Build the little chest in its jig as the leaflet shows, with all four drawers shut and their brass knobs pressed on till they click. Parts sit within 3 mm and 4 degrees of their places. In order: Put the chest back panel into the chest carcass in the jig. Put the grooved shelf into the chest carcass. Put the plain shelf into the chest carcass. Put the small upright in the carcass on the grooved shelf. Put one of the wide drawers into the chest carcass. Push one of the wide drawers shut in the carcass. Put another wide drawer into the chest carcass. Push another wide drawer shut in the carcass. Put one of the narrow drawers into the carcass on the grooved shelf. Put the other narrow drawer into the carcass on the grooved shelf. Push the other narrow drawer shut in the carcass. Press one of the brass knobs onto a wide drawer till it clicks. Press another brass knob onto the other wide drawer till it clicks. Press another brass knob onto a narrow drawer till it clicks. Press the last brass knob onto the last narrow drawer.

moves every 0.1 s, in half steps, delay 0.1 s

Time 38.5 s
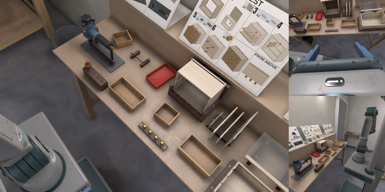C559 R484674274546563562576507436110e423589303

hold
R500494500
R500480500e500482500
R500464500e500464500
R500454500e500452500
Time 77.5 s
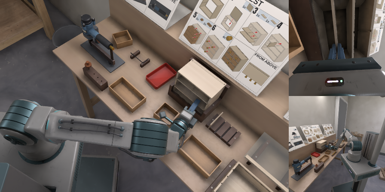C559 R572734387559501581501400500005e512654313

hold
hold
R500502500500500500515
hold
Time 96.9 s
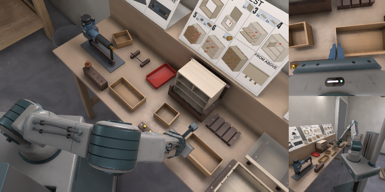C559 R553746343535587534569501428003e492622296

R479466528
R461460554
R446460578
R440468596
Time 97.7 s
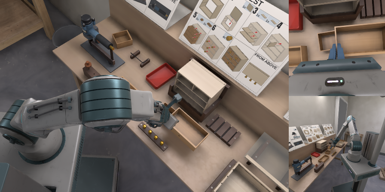C559 R536735372535587534569500428003e489608321

R485514605
R502516585
R511516560
R516512534
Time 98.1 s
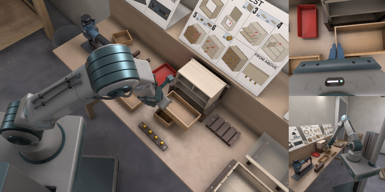C559 R535738391535587534569500428003e492610337

R510506513
R503502504
hold
hold
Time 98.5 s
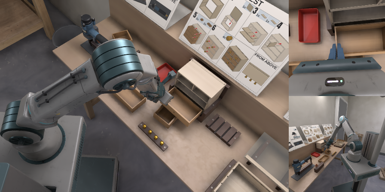C559 R536740394535587534569500428003e493611339

hold
R500500500
R503500504500500498500
R507500507
R507500509
R507498507
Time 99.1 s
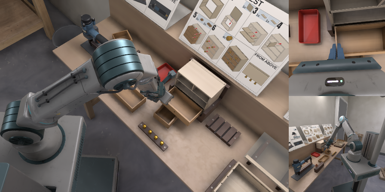C559 R537740395536587534569500428003e493612340

R509498507
R507498507
R503500504
hold
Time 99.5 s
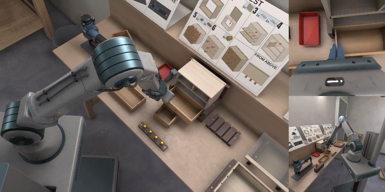C559 R539740397536587534569500428003e493612341

hold
R509500507
R518500516
R521500523
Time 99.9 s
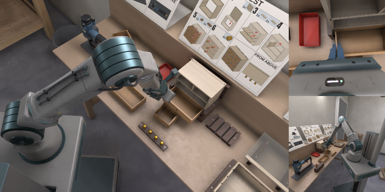C559 R541740398536587534569500428003e493613343

R518500520
R511500511
hold
hold
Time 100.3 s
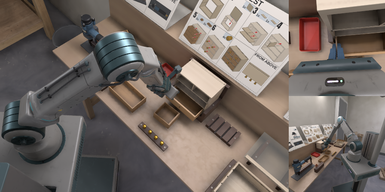C559 R543740401536587534569500428003e493613346

hold
R500500500498500500510
R500500500498500500509
hold
hold
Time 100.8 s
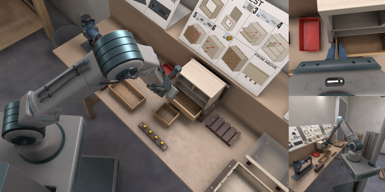C559 R543740401536587533569499428012e493613347

R500488500
R500468500
R500458500
R500464500
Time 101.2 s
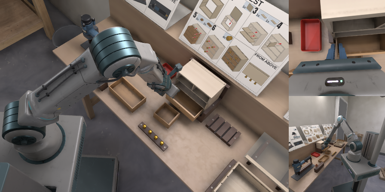C559 R543736401536587534569499428012e491611347

R500478498
hold
R495496489
R491494475
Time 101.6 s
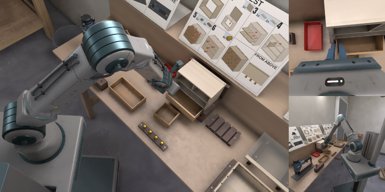C559 R543732401536587533569499428012e487607348

R492496451502500498500
R499502425
R505510422502500498500
R509512439
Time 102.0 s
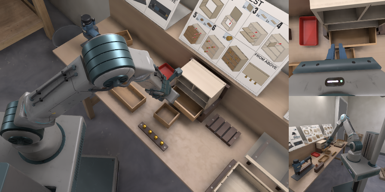C559 R542732389537586534569499428012e488606338

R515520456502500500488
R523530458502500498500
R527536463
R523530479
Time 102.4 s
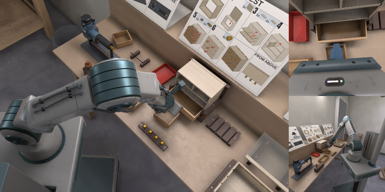C559 R546738379538586535569500428000e494613323

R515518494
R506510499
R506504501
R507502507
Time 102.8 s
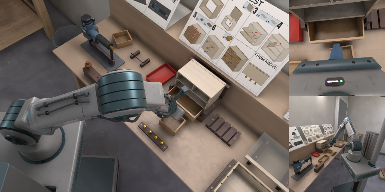C559 R548740378538585536569500428000e496615322

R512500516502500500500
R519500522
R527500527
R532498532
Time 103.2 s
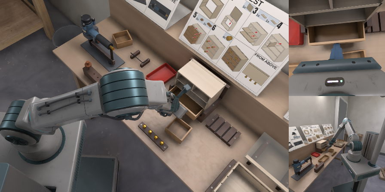C559 R552740382538585536569500428000e497617326

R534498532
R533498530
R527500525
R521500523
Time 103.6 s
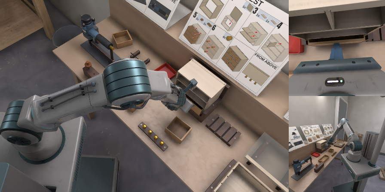C559 R559740388538585536569500428000e499618333

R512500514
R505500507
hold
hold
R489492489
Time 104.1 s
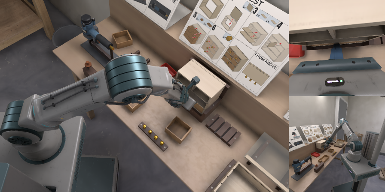C559 R560740390538585536569500428000e499619335

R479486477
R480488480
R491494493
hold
